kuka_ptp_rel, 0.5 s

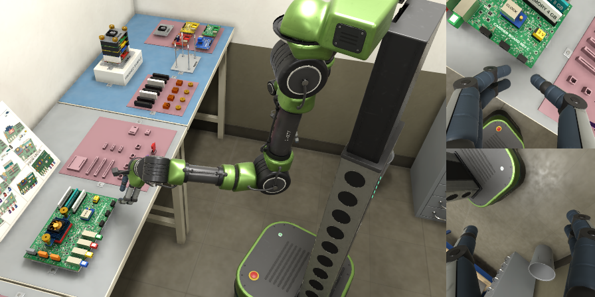R joints 35 19 32 -4 -109 -6, 292 -378 680, -26 18 -95, 83 -46 -31, 126, tips 0 -75 146, 12 74 147, -12 74 147. L joints 38 -2 106 43 -71 88, 511 466 942, 40 29 -87, 74 -66 12, 28, tips 0 23 145, 12 -22 146, -12 -22 146. Torso joints 715. Base. Camera -213 1034 2000, 37 -61 -70, -84 -54 2

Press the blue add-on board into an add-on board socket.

R: PTP_REL {A1 0.08, A2 -0.28, A3 0.54, A4 -0.05, A5 -0.20, A6 -0.11}
L: PTP_REL {A1 -15.59, A2 21.87, A3 -24.34, A4 -8.86, A5 -23.75, A6 25.78}
L: GRIP(28.6)
